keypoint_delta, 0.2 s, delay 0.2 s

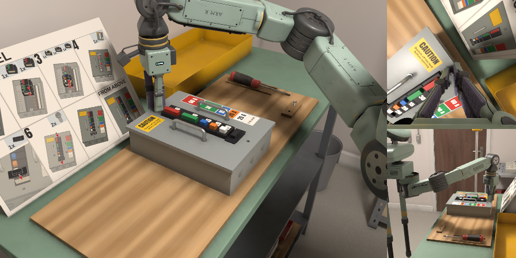R -87 443 763, 0 100 0, -36 1 93, 8. Base. Camera 548, 0 56 83, 100 0 0

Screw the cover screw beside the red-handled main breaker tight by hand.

R500500506472500499529500501
